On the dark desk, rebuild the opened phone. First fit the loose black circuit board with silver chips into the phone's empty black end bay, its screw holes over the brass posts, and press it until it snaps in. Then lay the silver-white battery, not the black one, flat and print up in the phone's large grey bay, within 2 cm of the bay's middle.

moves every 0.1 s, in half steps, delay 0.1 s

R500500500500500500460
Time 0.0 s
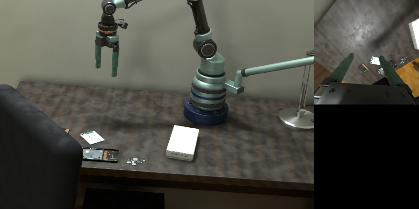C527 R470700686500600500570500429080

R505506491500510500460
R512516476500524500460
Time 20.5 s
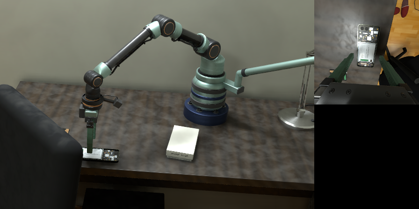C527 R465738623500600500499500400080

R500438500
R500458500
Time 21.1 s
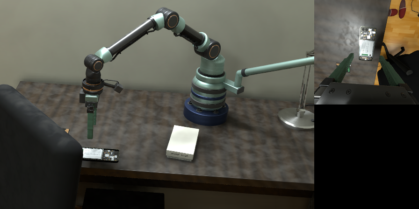C527 R465726623500600500499500400080

hold
hold
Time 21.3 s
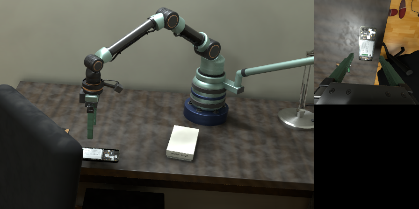C527 R465727623500600500499500400080

hold
hold
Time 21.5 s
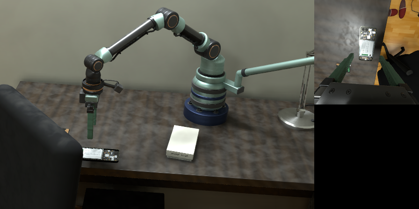C527 R465727623500600500499500400080

hold
hold
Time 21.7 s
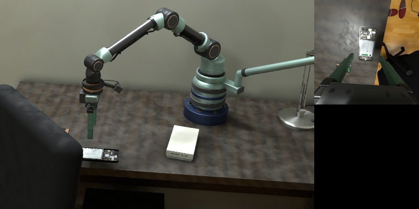C527 R465727623500600500499500400080

done
